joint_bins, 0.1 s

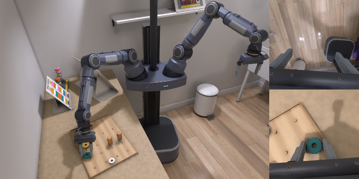R joints 37 61 7 64 -11 20 150, 631 -488 829, 50 -1 -87, -3 -100 0, 43. L joints 31 13 -2 83 -17 73 -30, 388 498 1120, 0 0 -100, 0 -100 0, 110. Torso joints 588. Base. Camera 1331 -228 1730, -82 4 -57, 8 100 -5

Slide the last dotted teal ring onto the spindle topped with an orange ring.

127 124 127 130 129 129 129 78 128 128 128 128 128 128 128 255 128 128 128 128
